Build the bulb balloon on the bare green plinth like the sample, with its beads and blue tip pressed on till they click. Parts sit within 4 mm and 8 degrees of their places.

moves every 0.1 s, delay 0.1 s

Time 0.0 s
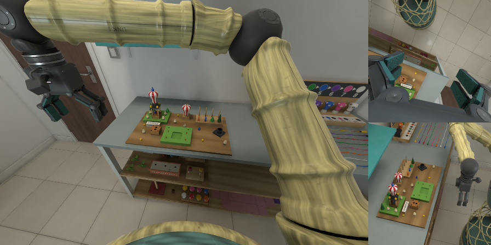C539 R424559323500600500400500502112e542512338

hold
R501500505
R503500512500501500500
R505506524
R507514536500502500500
R508521543500503500500
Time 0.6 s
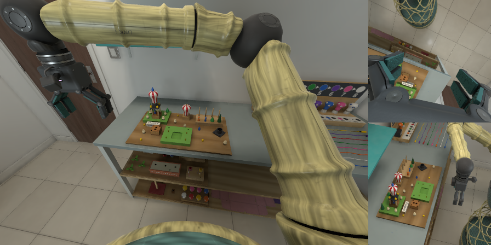C539 R425561331500600499400500504112e544514339

R509526545
R509527544501502500500
R509529543501503500500
R509530541501503500500
R508532541
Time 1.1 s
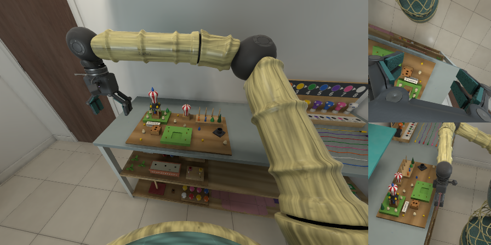C539 R430575355500600499400500509112e549524345

R508533540501502500500
R508534539501503500500
R508536536
R507538534501502500500
R506540532
